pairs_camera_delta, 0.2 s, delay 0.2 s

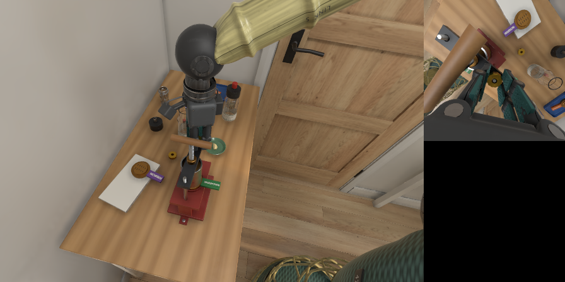R -36 -5 534, -8 62 78, -21 -77 60, 26. Camera 628, 7 -62 -78

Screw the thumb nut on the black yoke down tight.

position x=+0 y=+0 z=+0 rotation rx=+0.4 ry=+0.2 rz=-0.1 grip=+15
